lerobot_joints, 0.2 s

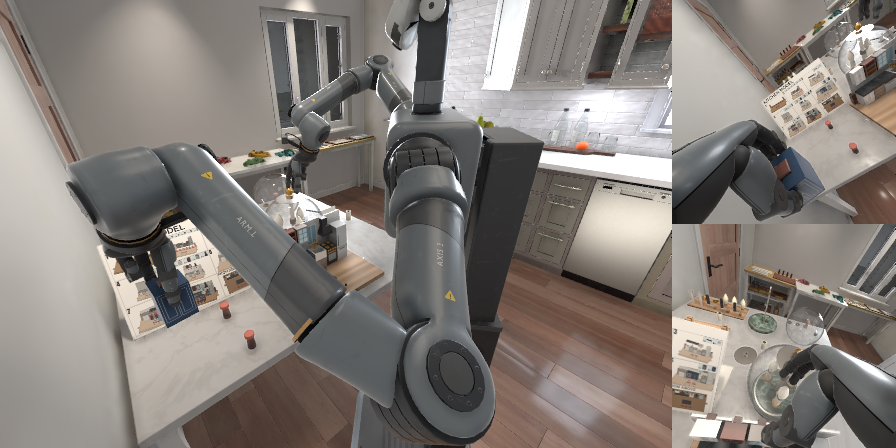R joints -47 135 55 125 -98 72 -50, 448 -194 1209, 17 24 -96, 54 -84 -11, 66, tips 17 5 124, 27 88 125, 6 89 125, -13 41 67. L joints -6 66 29 126 87 -84 -9, 462 381 1245, 2 1 -100, -83 56 -1, 44, tips 17 -15 124, 26 -76 125, 6 -76 125, -14 -43 56. Torso joints 833. Base. Camera 114 673 1524, 19 -87 -45, -98 -19 -5
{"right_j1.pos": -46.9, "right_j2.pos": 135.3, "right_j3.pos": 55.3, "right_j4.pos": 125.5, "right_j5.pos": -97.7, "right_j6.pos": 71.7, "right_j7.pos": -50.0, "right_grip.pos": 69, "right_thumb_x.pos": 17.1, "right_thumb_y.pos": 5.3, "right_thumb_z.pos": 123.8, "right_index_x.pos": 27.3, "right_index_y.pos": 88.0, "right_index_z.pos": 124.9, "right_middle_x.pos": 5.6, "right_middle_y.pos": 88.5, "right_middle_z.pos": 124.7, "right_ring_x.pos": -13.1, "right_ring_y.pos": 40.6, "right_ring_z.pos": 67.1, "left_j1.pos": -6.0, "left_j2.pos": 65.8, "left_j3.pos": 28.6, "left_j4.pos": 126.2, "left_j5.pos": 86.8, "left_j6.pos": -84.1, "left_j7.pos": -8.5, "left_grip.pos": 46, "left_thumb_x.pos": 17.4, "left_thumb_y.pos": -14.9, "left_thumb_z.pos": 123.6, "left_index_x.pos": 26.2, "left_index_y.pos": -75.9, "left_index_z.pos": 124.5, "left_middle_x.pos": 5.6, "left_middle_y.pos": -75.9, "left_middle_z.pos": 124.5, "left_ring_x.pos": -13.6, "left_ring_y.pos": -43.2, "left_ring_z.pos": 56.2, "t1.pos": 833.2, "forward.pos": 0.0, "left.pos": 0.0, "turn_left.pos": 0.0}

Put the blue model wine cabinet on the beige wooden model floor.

{"right_j1.pos": -43.7, "right_j2.pos": 133.0, "right_j3.pos": 50.1, "right_j4.pos": 122.8, "right_j5.pos": -94.8, "right_j6.pos": 70.1, "right_j7.pos": -43.4, "right_grip.pos": 69, "right_thumb_x.pos": 17.0, "right_thumb_y.pos": 5.3, "right_thumb_z.pos": 123.7, "right_index_x.pos": 27.2, "right_index_y.pos": 87.8, "right_index_z.pos": 124.9, "right_middle_x.pos": 5.6, "right_middle_y.pos": 89.0, "right_middle_z.pos": 124.7, "right_ring_x.pos": -13.2, "right_ring_y.pos": 40.6, "right_ring_z.pos": 67.2, "left_j1.pos": -6.1, "left_j2.pos": 65.8, "left_j3.pos": 28.6, "left_j4.pos": 126.3, "left_j5.pos": 86.7, "left_j6.pos": -84.0, "left_j7.pos": -8.5, "left_grip.pos": 31, "left_thumb_x.pos": 18.9, "left_thumb_y.pos": -36.8, "left_thumb_z.pos": 119.4, "left_index_x.pos": 26.2, "left_index_y.pos": -64.9, "left_index_z.pos": 122.5, "left_middle_x.pos": 5.6, "left_middle_y.pos": -65.9, "left_middle_z.pos": 122.3, "left_ring_x.pos": -13.4, "left_ring_y.pos": -42.8, "left_ring_z.pos": 56.5, "t1.pos": 834.3, "forward.pos": 0.0, "left.pos": 0.0, "turn_left.pos": 0.0}
